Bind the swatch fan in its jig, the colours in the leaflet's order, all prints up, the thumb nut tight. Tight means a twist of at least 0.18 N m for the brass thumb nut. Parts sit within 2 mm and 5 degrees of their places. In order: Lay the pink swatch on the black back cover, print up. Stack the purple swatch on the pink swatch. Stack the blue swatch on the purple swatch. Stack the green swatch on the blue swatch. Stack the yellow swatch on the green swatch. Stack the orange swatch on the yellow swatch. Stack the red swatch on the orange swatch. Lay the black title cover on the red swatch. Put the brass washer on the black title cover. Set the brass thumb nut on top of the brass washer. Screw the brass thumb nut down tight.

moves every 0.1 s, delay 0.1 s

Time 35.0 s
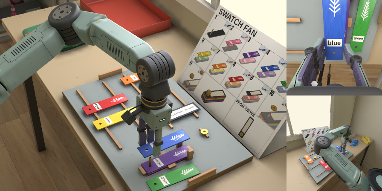C540 R515705444499600500551501414039e456653512

R504507497
hold
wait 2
R500501500
R500503500
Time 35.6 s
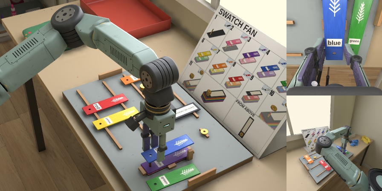C540 R516707443500600500551500414039e457654511

R500505500
R500506500
R500506500
R499505500
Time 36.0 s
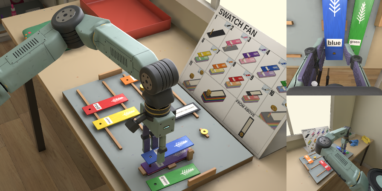C540 R516708443500600500551500414039e457655511

R499505500
R500506500
R500506500
R500506500
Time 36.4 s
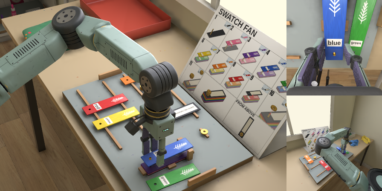C540 R516711443500600500551500414039e457656512

R500505500
R500506500
R500506500
R500505500
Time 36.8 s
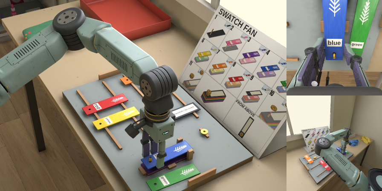C540 R515714443500600500551500414039e458657512

R500505500
R500505500
R500505500
R500504500
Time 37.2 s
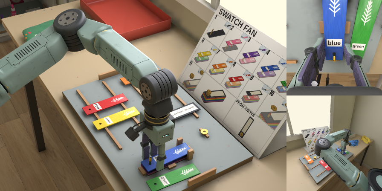C540 R515716443500600500551500414039e458658512

hold
hold
hold
R500500500500500500510
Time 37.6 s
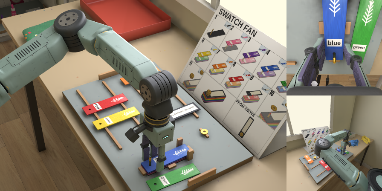C540 R515716443500600500551500414039e458658513

hold
hold
hold
hold
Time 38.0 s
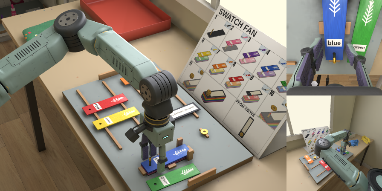C540 R515716443500600500551500414049e458658513

hold
R500491500
R500482499500498500495
R501474498500490500500
R503474497500479500500
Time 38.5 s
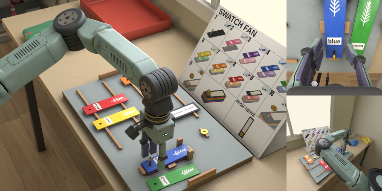C540 R515712443500600500553500415046e457655511

R504481496500466500500e503494493
R505490495500455500500e505499493
R506497494500450500500e504498493
R506498494500450500500e505502494
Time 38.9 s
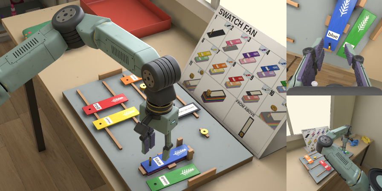C540 R517705441500600500588500453044e458653508

R505499493500449500500e505500493
R506501494500449500500e504497492
R506501494501448500500e505502493
R505501494500448500500e505502494
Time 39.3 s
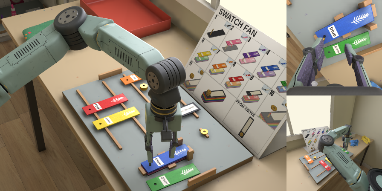C540 R520705438500600500597500524044e461653505

R506502494500448500500e503496493
R506502494500448499500e505501493
R505504493500449500500e506504493
R506506494500448500500e504500493
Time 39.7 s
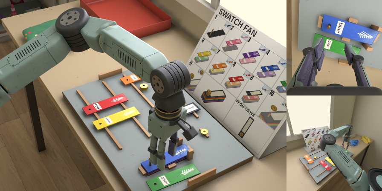C540 R522705436500600500556500583044e463654503

R506506494500449500500e505501493
R505508494500452500500e506507495
R505511495500456500500e505506496
R504512496500463500500e503501496
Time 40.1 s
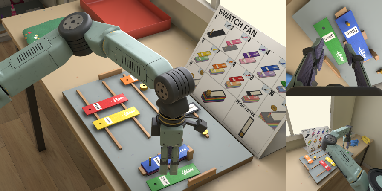C540 R524709433500600500487500599044e465655500

R502512496500475500500e502501497
R501513498500486500500
hold
R500503500
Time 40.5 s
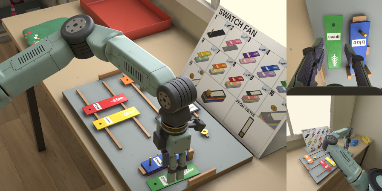C540 R525714432499600500456500590044e465656499

hold
hold
R501509500500499500500
R501516500
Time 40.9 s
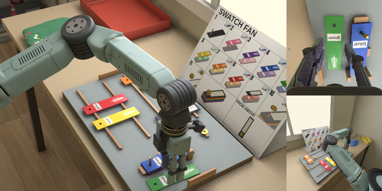C540 R525715432500600500456500590044e465656500

R500516500
R500508500
hold
R500501500
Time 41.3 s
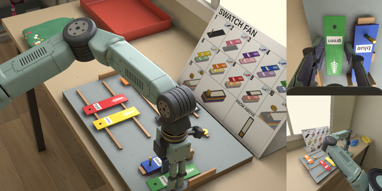C540 R525719432500600500456500590044e466658500

R500501500500500500490
R500501500500500500490
R500501500500500500490
R500501500500500500490
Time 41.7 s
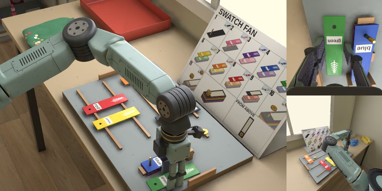C540 R525719432500600500456500590040e466658500

hold
hold
hold
hold
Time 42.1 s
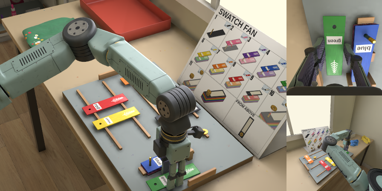C540 R525719432500600500456500590039e466658500

R500494500
R500485500
R499471504
R497464510500499500500
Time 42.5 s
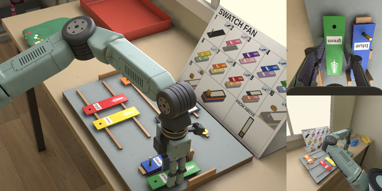C540 R525713432500600500456500590039e465655500

R495463521500497500500
R493471529500496500500e486493518
R492489530500496501500e489508523
R493505526500497501500e492514522
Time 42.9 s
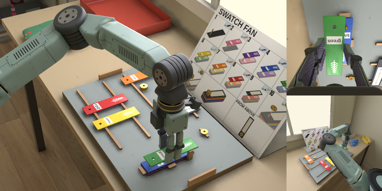C540 R523702441501600500452501588039e460651504

R496514515
R499513505
R500509500
hold
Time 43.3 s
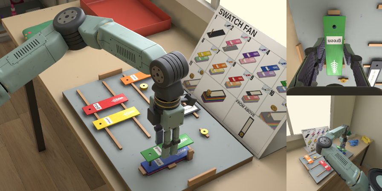C540 R522707447500600500450500587039e458656510

R500500500500499500500
hold
hold
R500501500
R500502500
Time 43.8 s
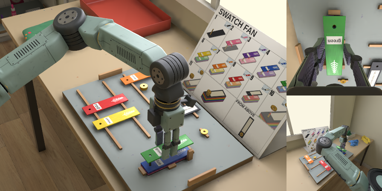C540 R522707447500600500450500586039e458656510

R500504500
R500505500
R500505500
R500505500
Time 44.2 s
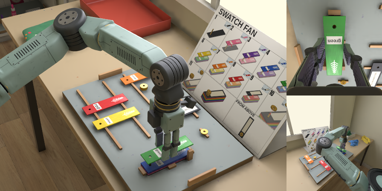C540 R522708447500600500450500586039e459656511

R500506500
R500506500
R500505500
R500505500
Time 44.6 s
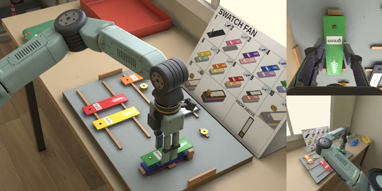C540 R522711447500600500450500586039e459657511

R500505500
R500505500
R500505500
R500505500
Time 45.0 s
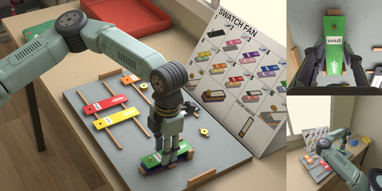C540 R522713447500600500450500586039e459658511

R500505500
R500505500
R500505500
R500504500
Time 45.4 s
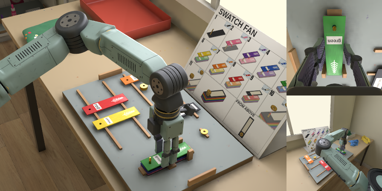C540 R522715447500600500450500586039e459659512

R500503500
hold
hold
hold
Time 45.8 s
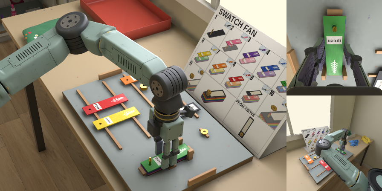C540 R522716446500600500450500586039e459660512

R500500500500500500510
hold
hold
hold
hold
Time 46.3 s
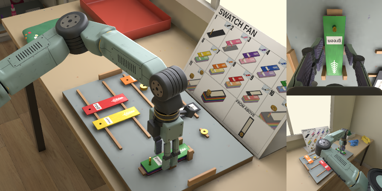C540 R522716446500600500450500586049e459660512

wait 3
R500491500
R499481501500502500500
R495472505500511500500
R490471510500522500500
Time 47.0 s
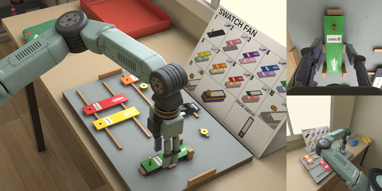C540 R521711447500600500452500588049e458657512

R483478515500536500500
R478488519500546500500
R475495522500552500500
R475497523500552501500e484516523
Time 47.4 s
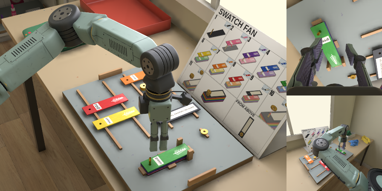C540 R514703453500600500504500600049e451658520

R476498522501553501500e481509522
R476500521500552501500e478502520
R475501522500552500500e476502520
R475502522500552501500e473501520
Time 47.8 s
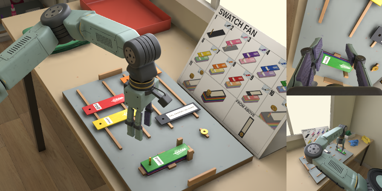C540 R503702463500600500572500570049e442661529

R476502522500553501500e474501518
R476503522500553501500e471499518
R476505522500552500500e472504517
R475506522500553500500e470503516
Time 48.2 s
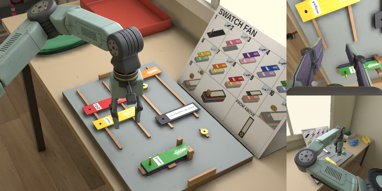C540 R493703472500600500600500502049e430661536

R476507522500552500500e468501515
R477509521500550501500e470504514
R479513519501545501500e472505512
R482516516501538501500e475504509
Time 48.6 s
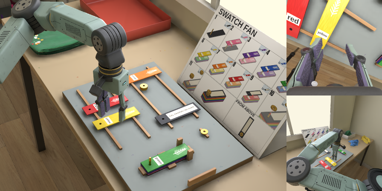C540 R483707481500600500575500434049e417663542

R489516510500525500500e483505506
R494514505500513500500e492507504
R498509502500505501500e499506502
hold
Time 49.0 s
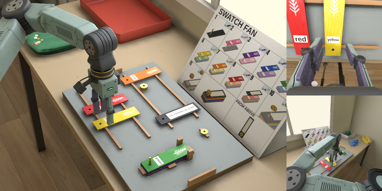C540 R479713485500600500551500414049e413665544

R500500500500500500500
hold
hold
R500506500
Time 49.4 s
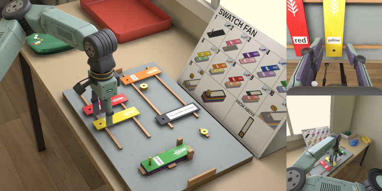C540 R479713485500600500551500414049e413666544

R499511500
R499511500
R500506500
R500503500
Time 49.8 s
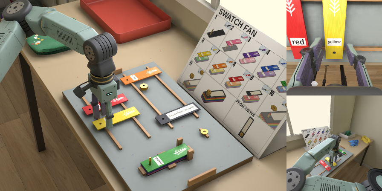C540 R479717485500600500551500414049e413667545

hold
hold
R500500500500500500481
hold
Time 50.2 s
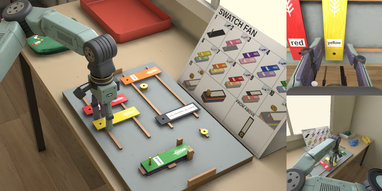C540 R479717485500600500551500414048e412667545

hold
hold
hold
hold
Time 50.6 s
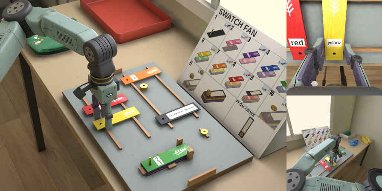C540 R479717485500600500551500414039e412667545

hold
hold
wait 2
R500493500
R502485498
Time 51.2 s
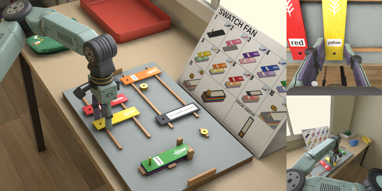C540 R479717485500600500551500414039e412667545

R509477490
R517473481
R525476472
R530481466
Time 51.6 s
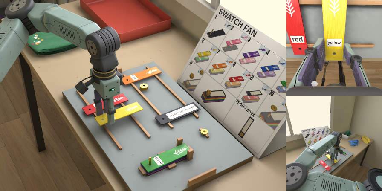C540 R483707480500600500551500414039e422661540

R532487463
R533491462
R534494462500501499500
R534497462
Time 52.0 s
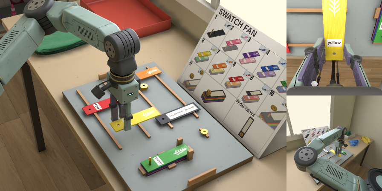C540 R497702464499600500551501414039e440656528

R533501463
R532503464
R528506469
R522508475
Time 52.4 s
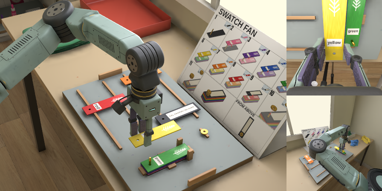C540 R510702449499600501550501413039e454655515

R514511484
R507511492
R503507498
hold
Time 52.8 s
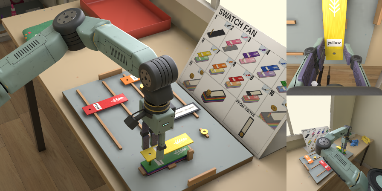C540 R515706443500600501550500413039e458657511

hold
hold
R500501500
R500503500
R500505500
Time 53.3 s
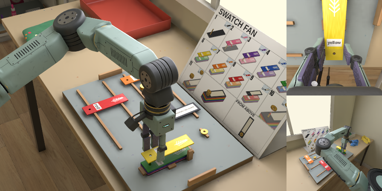C540 R516707443500600500550500413039e458657512

R500505500
R499505500
R500500500
hold
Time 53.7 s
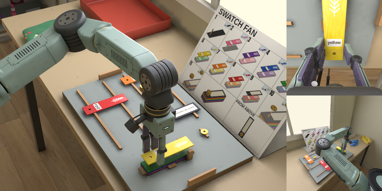C540 R515709443500600500550500413039e458658512

hold
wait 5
R499499501
R499501501
R500503500
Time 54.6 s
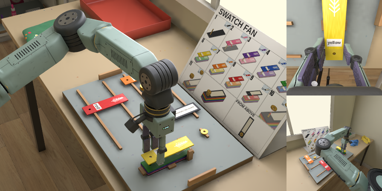C540 R515708443500600500550500413039e458658512

R500505500
R500506500
R500505500
R500505500
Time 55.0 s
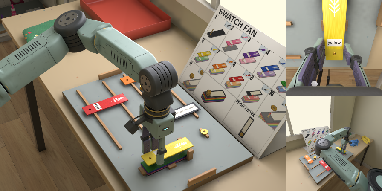C540 R515710443500600500550500413039e458659512

R500505500
R500505500
R500505500
R500505500
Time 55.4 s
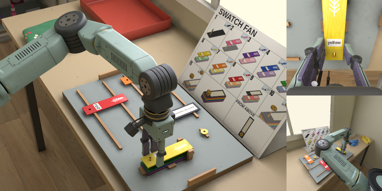C540 R515712443500600500550500413039e458660513

R500505500
R500505500
R500504500
R500503500
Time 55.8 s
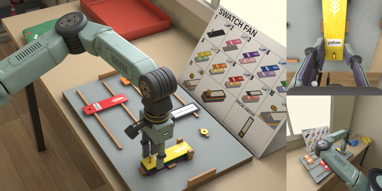C540 R515714443500600500550500413039e458661513

hold
hold
hold
R500500500500500500510
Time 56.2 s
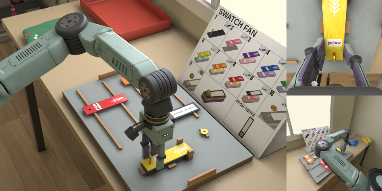C540 R515715443500600500550500413039e459661513

hold
hold
hold
hold
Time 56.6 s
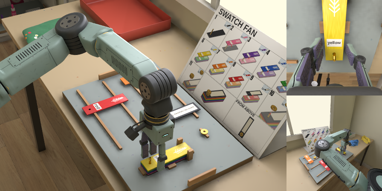C540 R515715443500600500550500413049e459661513

hold
R499494504
R498488510
R496486523
R494488536
R492490547
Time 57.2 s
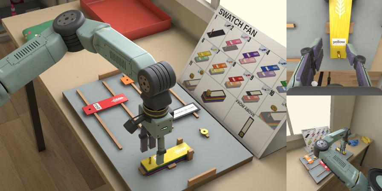C540 R515711448500600500550500413049e456659516

R491493551
R490495554
R490497552
R490497553
